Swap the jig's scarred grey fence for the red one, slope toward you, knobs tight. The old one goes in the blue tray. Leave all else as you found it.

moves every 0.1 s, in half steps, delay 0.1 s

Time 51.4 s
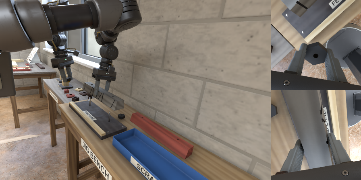C517 R462567427487598489425483436044e487477380 L411557447520598505474510404034e387462496

R574502407
R574504407
R573504408
R573504408
R574504407e515496411
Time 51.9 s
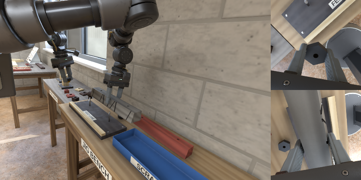C517 R480568404486598489425482436044e496477357 L412557447520598505474511404034e387462496

R576504406
R573502408499500498500
R573502408
R574502407
R573504408
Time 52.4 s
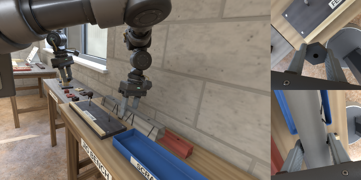C517 R499569381487598489425483436044e500477334 L412557447520598505474511404034e387462496

R574504407
R573504408
R574504407e493504446
R570506412e493504458
R566512420e495510465
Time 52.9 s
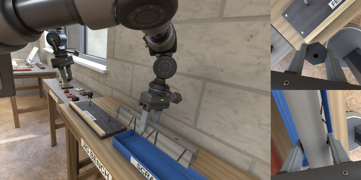C517 R517571358486598489425482436044e499480317 L412557447520598505474511404034e387462496

R549528439e500518481
R534542460
R516544483
R504532495
R500516500
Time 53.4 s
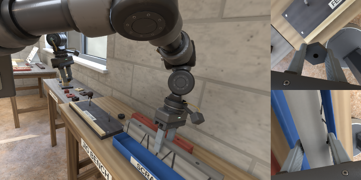C517 R527579346486598489425482436044e499484313 L412557447520598506474511404034e386462496

R498504501
hold
hold
hold
R498502501
R498512501500498500500
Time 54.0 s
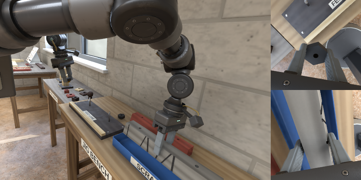C517 R527581346487598489425483436044e499486313 L412557447520598506474511404034e387462496

R498526501
R498536501500496500500
R498546501
R500546500
R500542500e506534506
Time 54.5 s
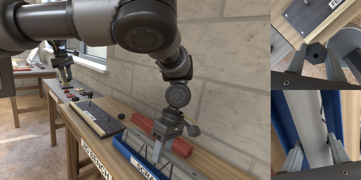C517 R526589346487598488427482434044e500489314 L412557447520598506474511404034e387462496

R500530500e503528498
R497518499
R497508499
hold
hold
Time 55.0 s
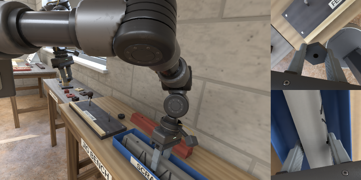C517 R526596346487598489426483435044e501495315 L412557447520598506474511404034e387462496

hold
hold
R500500500
hold
hold
R500502500500500500515
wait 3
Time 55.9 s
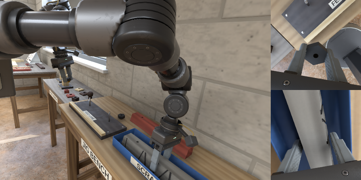C517 R526596346487598489426482435059e501495315 L412557447520598506474511404034e387462496

R500492500
R500478500
R500454500
R499428503
R503416512502500496500
